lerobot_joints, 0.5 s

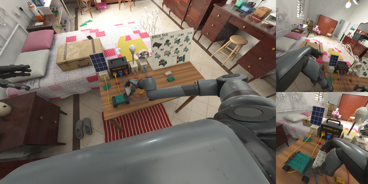R joints 39 56 -81 112 10 -33 100, 489 -32 100, -9 46 -89, 99 15 -2, 57, tips 16 11 124, 27 84 125, 6 84 124, -14 42 57. L joints -67 85 45 110 -21 30 167, 465 389 396, 24 -77 -59, -95 -30 1, 96, tips 17 13 122, 29 -106 123, 6 -107 125, -18 -107 121. Torso joints 750. Camera 113 -15 708, 49 -11 -86, -22 -97 0
{"right_j1.pos": 38.7, "right_j2.pos": 56.5, "right_j3.pos": -81.0, "right_j4.pos": 112.1, "right_j5.pos": 10.0, "right_j6.pos": -32.9, "right_j7.pos": 100.1, "right_grip.pos": 59, "right_thumb_x.pos": 16.2, "right_thumb_y.pos": 10.6, "right_thumb_z.pos": 123.7, "right_index_x.pos": 26.9, "right_index_y.pos": 83.9, "right_index_z.pos": 124.9, "right_middle_x.pos": 5.6, "right_middle_y.pos": 83.9, "right_middle_z.pos": 124.4, "right_ring_x.pos": -13.5, "right_ring_y.pos": 42.4, "right_ring_z.pos": 56.9, "left_j1.pos": -67.3, "left_j2.pos": 85.4, "left_j3.pos": 44.9, "left_j4.pos": 109.7, "left_j5.pos": -21.4, "left_j6.pos": 30.4, "left_j7.pos": 166.7, "left_grip.pos": 100, "left_thumb_x.pos": 16.9, "left_thumb_y.pos": 12.7, "left_thumb_z.pos": 122.0, "left_index_x.pos": 29.1, "left_index_y.pos": -106.0, "left_index_z.pos": 123.5, "left_middle_x.pos": 5.6, "left_middle_y.pos": -106.9, "left_middle_z.pos": 124.6, "left_ring_x.pos": -18.0, "left_ring_y.pos": -107.0, "left_ring_z.pos": 121.0, "t1.pos": 750.2}

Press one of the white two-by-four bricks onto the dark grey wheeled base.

{"right_j1.pos": 39.5, "right_j2.pos": 48.5, "right_j3.pos": -84.8, "right_j4.pos": 113.7, "right_j5.pos": 4.5, "right_j6.pos": -51.5, "right_j7.pos": 101.7, "right_grip.pos": 44, "right_thumb_x.pos": 21.3, "right_thumb_y.pos": 55.0, "right_thumb_z.pos": 110.7, "right_index_x.pos": 24.9, "right_index_y.pos": 59.9, "right_index_z.pos": 120.9, "right_middle_x.pos": 5.6, "right_middle_y.pos": 60.8, "right_middle_z.pos": 118.4, "right_ring_x.pos": -13.3, "right_ring_y.pos": 41.6, "right_ring_z.pos": 57.4, "left_j1.pos": -67.3, "left_j2.pos": 85.4, "left_j3.pos": 45.0, "left_j4.pos": 109.6, "left_j5.pos": -21.5, "left_j6.pos": 30.5, "left_j7.pos": 166.8, "left_grip.pos": 100, "left_thumb_x.pos": 16.8, "left_thumb_y.pos": 12.6, "left_thumb_z.pos": 122.0, "left_index_x.pos": 29.1, "left_index_y.pos": -105.9, "left_index_z.pos": 123.5, "left_middle_x.pos": 5.6, "left_middle_y.pos": -106.9, "left_middle_z.pos": 124.6, "left_ring_x.pos": -18.0, "left_ring_y.pos": -107.0, "left_ring_z.pos": 121.0, "t1.pos": 749.6}
